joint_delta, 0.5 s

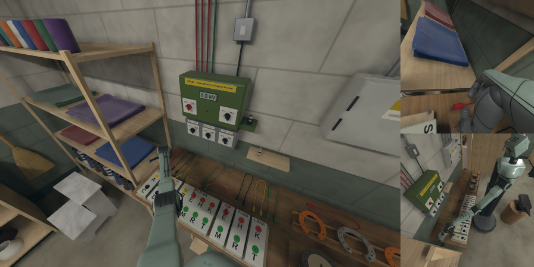R joints 46 44 46 4 -54 -8, 632 -540 30, -1 -1 -100, 76 -65 0, 17, tips 22 31 129, 23 81 130, 8 53 89, -13 48 79. Torso joints 646. Base. Head -62 38. Camera 70 -76 839, 37 -70 -62, -88 -47 0

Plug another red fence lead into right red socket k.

R495504445506550491501t500500500i500499501m500500500r500500500 B500500500
